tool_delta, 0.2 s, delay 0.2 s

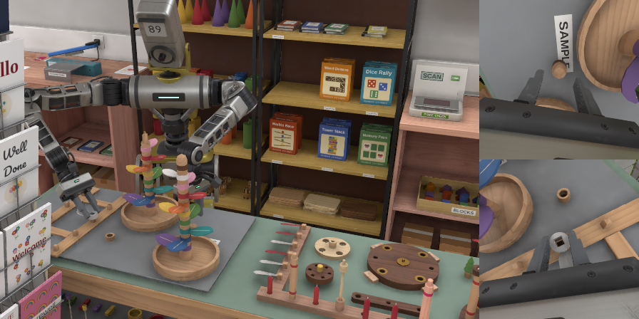R -468 885 1508, 56 69 -46, -63 0 -78, 30. L -141 858 1442, 0 100 0, -62 0 -79, 50. Base. Camera 1800, 0 42 91, 100 0 0

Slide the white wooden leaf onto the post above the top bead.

R562476459501500499470 L500500500 B500500500
